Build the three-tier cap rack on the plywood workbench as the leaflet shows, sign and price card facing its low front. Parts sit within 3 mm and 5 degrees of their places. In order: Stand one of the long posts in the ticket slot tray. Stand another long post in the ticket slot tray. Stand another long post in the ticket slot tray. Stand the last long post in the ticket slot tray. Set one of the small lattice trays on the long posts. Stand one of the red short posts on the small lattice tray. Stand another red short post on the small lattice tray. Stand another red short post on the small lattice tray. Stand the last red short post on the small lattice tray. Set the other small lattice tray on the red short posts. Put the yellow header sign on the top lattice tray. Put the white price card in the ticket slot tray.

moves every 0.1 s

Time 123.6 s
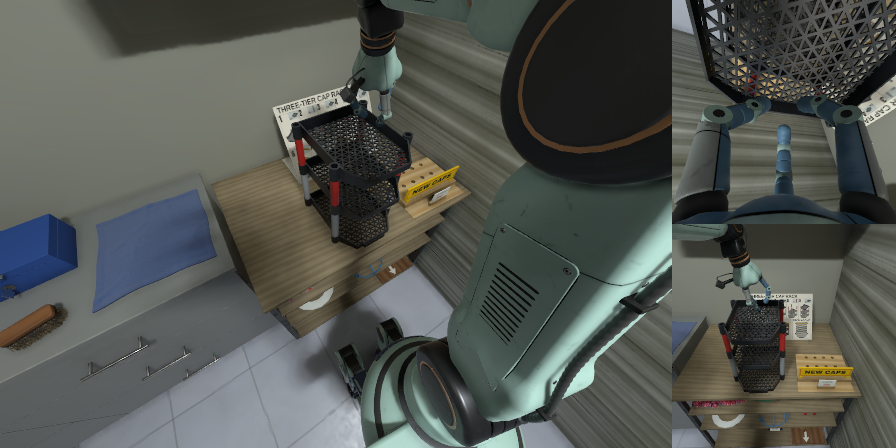C555 R524573380514596526466480592035t500474647i523513647m478513646e539511280

B506519500
B508525500
B510530500
B511532500
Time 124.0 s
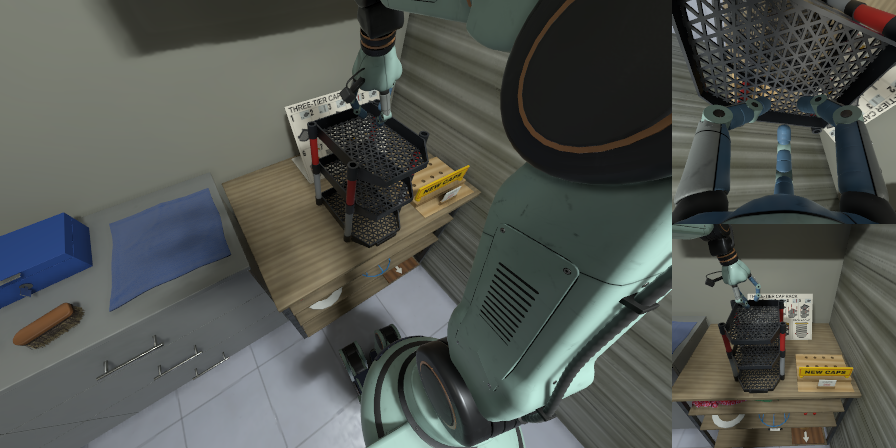C555 R525573380514595526466480592035t500474647i523513647m478513646e541511280

B511532500
B510530500
B509527500
B507522500
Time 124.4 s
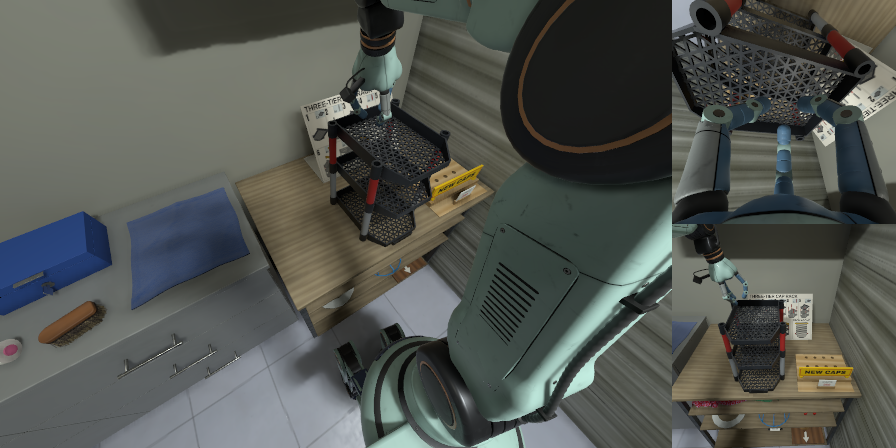C555 R525573380515595526466480592035t500474647i523513647m478513646e541511280

B505514500
B502507500
hold
hold
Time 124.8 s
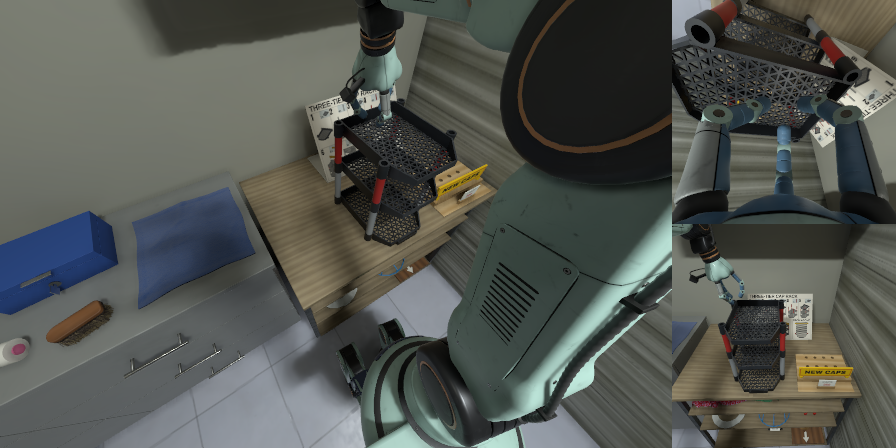C555 R525573380515595526466480592035t500474647i523513647m478513646e539511279

hold
hold
hold
hold
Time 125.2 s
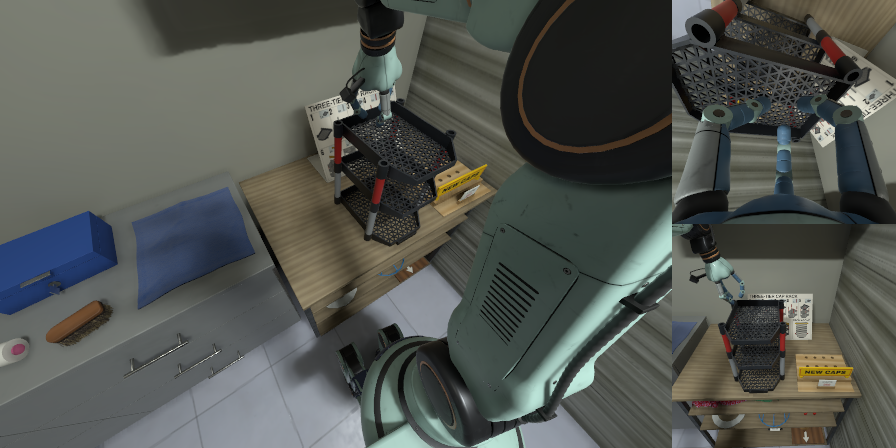C555 R525573380514595526466480592035t500474647i523513647m478513646e539511280

R507502502500499500500
R516505505500497500500
R529506509500494500500
R541507514500491499500
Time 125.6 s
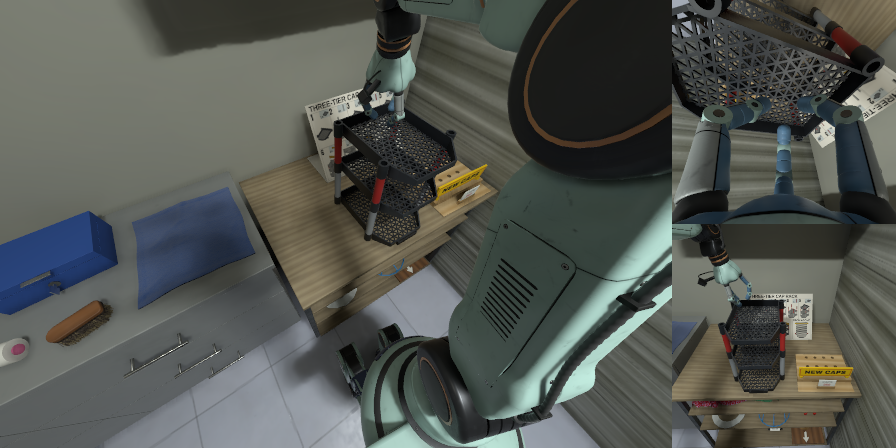C555 R532575382513595527462480590035t500474647i523513647m478513646e541511280

R548506517500488499500
R552505519500487499500
R552504519500486499500
R552503519500485499500
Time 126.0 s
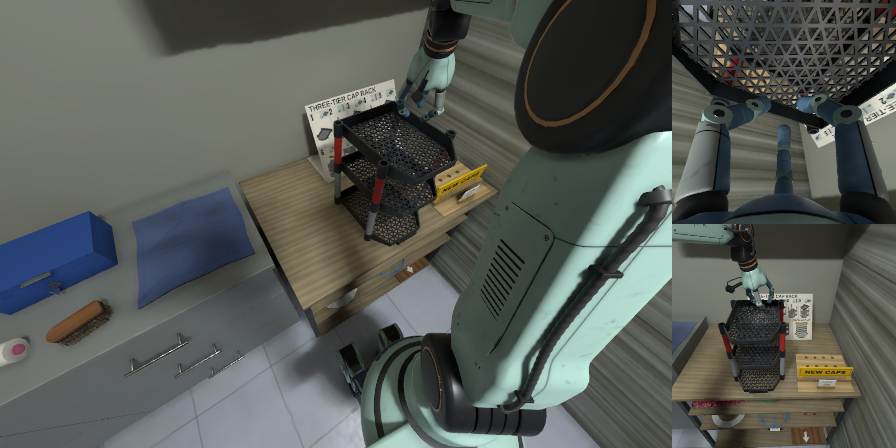C555 R556577391508596528443481580035t500474647i523513647m478513646e545513285

R552504519500484498500
R551505520501484498500
R551509520501484498500
R550514519500484498500
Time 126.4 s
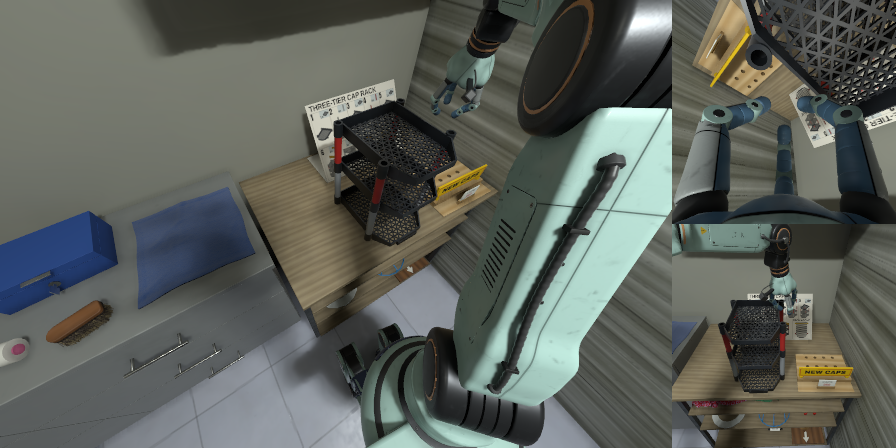C555 R578580399503596529425483564035t500474647i523513647m478513646e552517295

R546523517500483499500
R543531514500483499500
R539537510500483498500
R535541508500484498500
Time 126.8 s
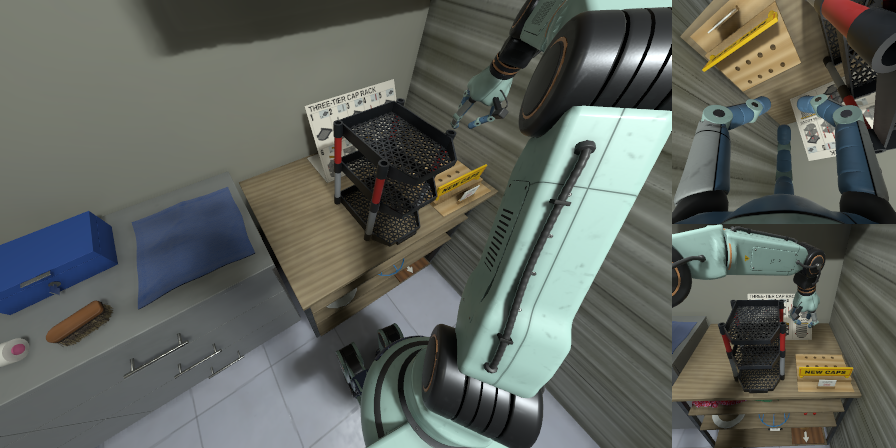C555 R596595404496596528411484543035t500474647i523513647m478513646e563525306

R534542506500484499500
R535542505500485499500
R535542504500486498500
R535544504500486498500
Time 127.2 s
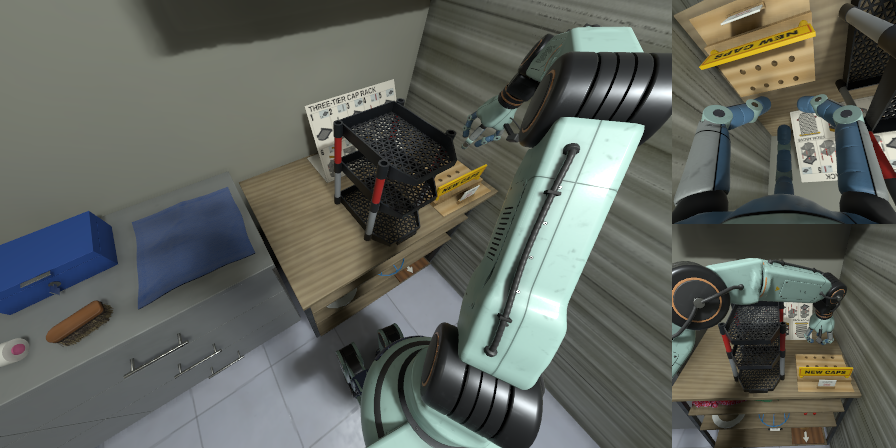C555 R611613406492596526403486522035t500474647i523513647m478513646e573535314

R534544504500486499500
R532545504500487499500
R528544503500489499500
R523543503500491499500
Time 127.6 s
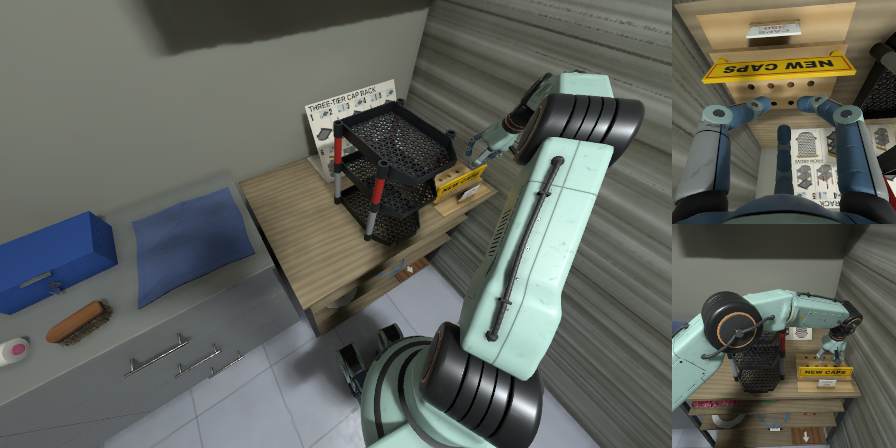C555 R623630407488597523401486505035t500474647i523513647m478513646e584550321

R514533502500494499500
R506521501500497500500
R501509500
hold
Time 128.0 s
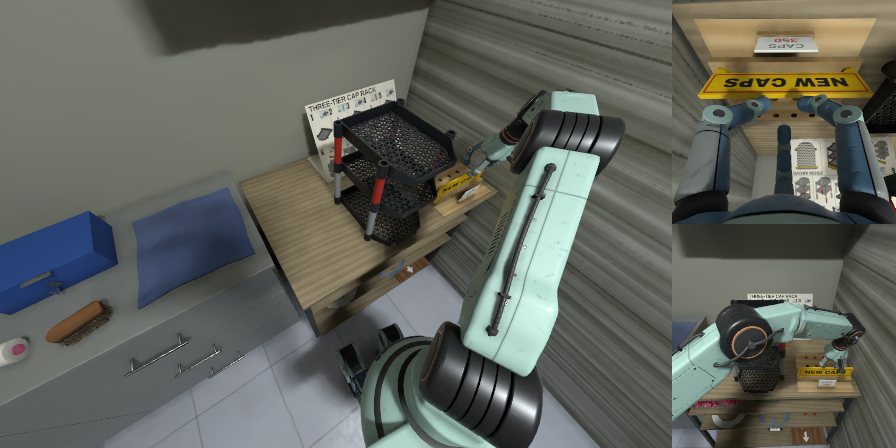C555 R627641408487597522401486499035t500474647i523513647m478513646e588557324

R499500500500500499500
R500500500
hold
hold
hold
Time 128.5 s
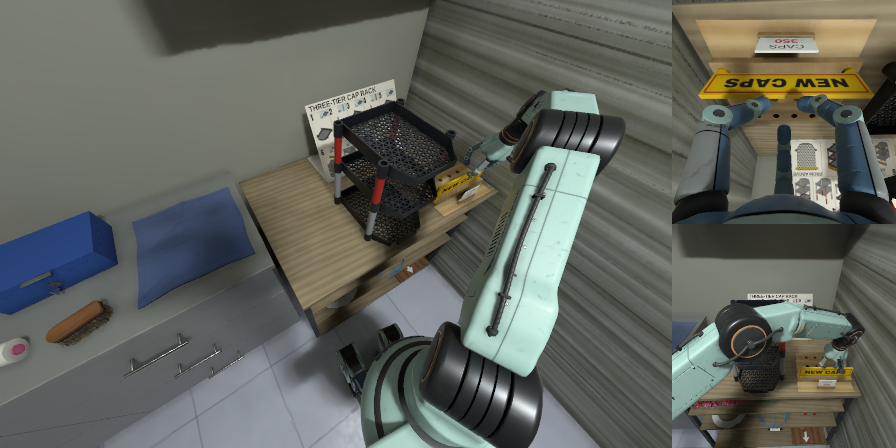C555 R627641408487597522401487499035t500474647i523513647m478513646e588556324

R498507501
R496515502
R496524503
R497529503500499500500t500501500i499500500
